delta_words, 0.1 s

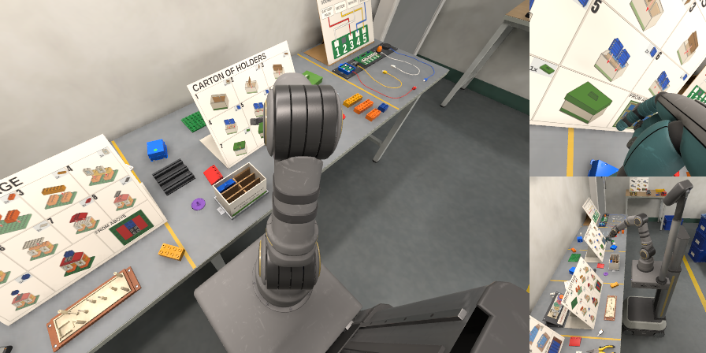R 44 553 585, 8 100 -1, 0 1 100, 43, tips 12 1 104, 12 77 105, 5 37 62. Base. Head -40 55. Camera 1467, 0 82 58, 100 0 0

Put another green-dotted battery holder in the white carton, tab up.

R right 54 down 26 away 18 tipaway 1 ccw 11 tipleft 3t500500500i500500500m500500500 B500500500
